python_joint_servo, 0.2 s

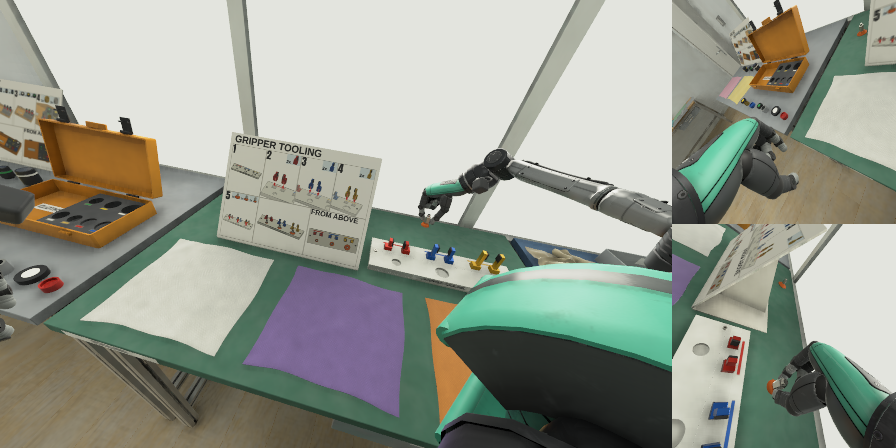R joints 78 109 -77 81 125 -57 -51, 367 -650 927, -1 -1 -100, 97 23 -1, 4, tips 15 33 124, 16 59 126, 7 45 64, -10 42 57, -22 41 51. L joints 66 38 -44 122 41 -107 58, 501 131 986, -1 0 -100, -100 -8 1, 22, tips 15 -21 125, 15 -72 126, 7 -43 74, -10 -40 66, -21 -39 60. Torso joints 210. Base. Head -40 29. Camera 143 -59 1274, 58 -57 -58, -64 -76 11
right.servo_j([1.358, 1.907, -1.348, 1.412, 2.188, -0.996, -0.889])
right.gripper.move(0.004)
right.move_thumb(0.015, 0.033, 0.124)
right.move_index(0.016, 0.059, 0.126)
right.move_middle(0.007, 0.045, 0.064)
right.move_ring(-0.010, 0.042, 0.057)
right.move_little(-0.022, 0.041, 0.051)
left.servo_j([1.153, 0.672, -0.760, 2.127, 0.717, -1.874, 1.006])
left.gripper.move(0.022)
left.move_thumb(0.015, -0.021, 0.125)
left.move_index(0.015, -0.072, 0.126)
left.move_middle(0.007, -0.043, 0.074)
left.move_ring(-0.010, -0.040, 0.066)
left.move_little(-0.021, -0.039, 0.060)
torso.move(0.210)
base.move(0.000, 0.000, 0.000)
head.move(-0.700, 0.500)

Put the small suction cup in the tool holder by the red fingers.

right.servo_j([1.329, 2.003, -1.345, 1.612, 2.143, -0.899, -0.745])
right.gripper.move(0.000)
right.move_thumb(0.017, 0.045, 0.120)
right.move_index(0.018, 0.047, 0.122)
right.move_middle(0.007, 0.045, 0.063)
right.move_ring(-0.010, 0.043, 0.056)
right.move_little(-0.021, 0.041, 0.051)
left.move_middle(0.006, -0.044, 0.074)
left.move_ring(-0.010, -0.040, 0.065)
